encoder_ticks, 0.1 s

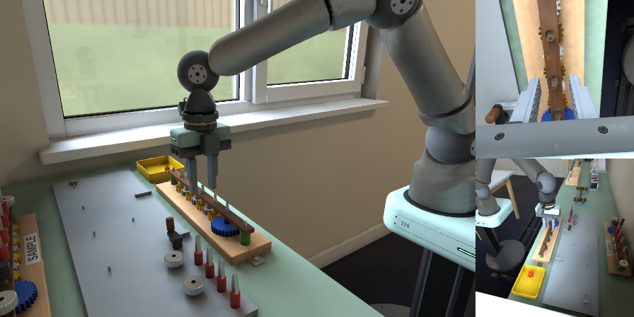R joints 10 36 -18 82 12 64 60, 586 -218 872, 0 0 -100, -100 -1 0, 32. Torso joints 386. Camera 863 333 1143, -52 -79 -33, -84 55 0
2163,2461,1845,2977,2180,2775,2728,32,386

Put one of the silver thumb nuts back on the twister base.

2167,2450,1860,2947,2164,2811,2673,40,385
